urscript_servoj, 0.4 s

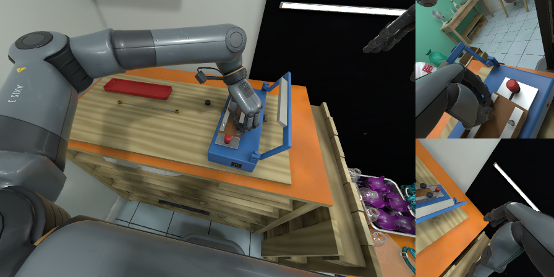R joints 47 92 -10 118 96 -84 28, 523 -303 320, 0 0 -100, 97 26 0, 96, tips 17 -13 122, 29 106 123, 6 107 125, -18 107 121. L joints 87 50 -72 102 128 -70 -60, 472 -20 108, 0 1 -100, 56 83 1, 14, tips 16 -32 123, 25 -63 124, 6 -61 124, -13 -41 60. Torso joints 595. Base. Camera 124 15 481, 59 12 -80, 19 -98 0
servoj([0.8145, 1.6097, -0.1708, 2.0508, 1.6702, -1.4703, 0.4843]) # right
rq_move(0) # right
set_thumb([0.017, -0.013, 0.122]) # right
set_index([0.029, 0.106, 0.123]) # right
set_middle([0.006, 0.107, 0.125]) # right
set_ring([-0.018, 0.107, 0.121]) # right
servoj([1.5133, 0.8736, -1.2580, 1.7817, 2.2308, -1.2244, -1.0474]) # left
rq_move(217) # left
set_thumb([0.016, -0.032, 0.123]) # left
set_index([0.025, -0.063, 0.124]) # left
set_middle([0.006, -0.061, 0.124]) # left
set_ring([-0.013, -0.041, 0.060]) # left
set_torso([0.595])
set_base([0.000, 0.000, 0.0000])

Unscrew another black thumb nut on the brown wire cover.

servoj([0.8158, 1.6091, -0.1717, 2.0473, 1.6702, -1.4715, 0.4814]) # right
set_index([0.029, 0.106, 0.124]) # right
servoj([1.8073, 1.0976, -1.6527, 2.1527, 1.8921, -0.6219, -0.1069]) # left
rq_move(254) # left
set_thumb([0.021, -0.065, 0.107]) # left
set_index([0.024, -0.045, 0.117]) # left
set_middle([0.006, -0.045, 0.116]) # left
set_ring([-0.013, -0.042, 0.057]) # left
set_torso([0.594])
set_base([0.000, 0.000, -0.0005])
